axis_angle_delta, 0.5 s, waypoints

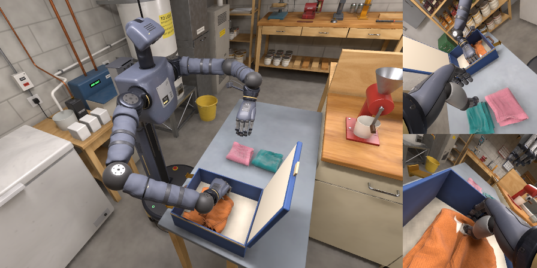R 482 -300 34, 3 29 -96, 12 95 29, 12, tips 15 34 124, 21 60 125, 4 61 125, -13 61 122, -28 62 109. L 535 -77 242, 0 7 -100, 9 99 7, 42, tips 15 -18 124, 21 -75 126, 4 -75 125, -12 -75 122, -27 -78 109. Base. Camera 661 -824 854, -31 70 -64, 94 34 -9

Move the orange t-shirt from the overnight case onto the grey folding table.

right position: 0.0 -0.6 0.2; rotation: -1.00 0.04 0.00 2.3; gripper: 2.3; thumb: 0.0 -0.6 0.0; index: 0.0 0.6 0.0; middle: 0.0 0.5 0.0; ring: 0.0 0.4 0.0; little: 0.0 0.6 0.0
left position: 0.1 0.0 0.0; rotation: -0.94 -0.31 -0.13 0.3; gripper: 4.1; thumb: 0.0 0.0 0.0; index: 0.0 0.0 0.0; middle: 0.0 0.0 0.0; ring: 0.0 0.0 0.0; little: 0.0 0.0 0.0
base: 0.0 0.0 0.0
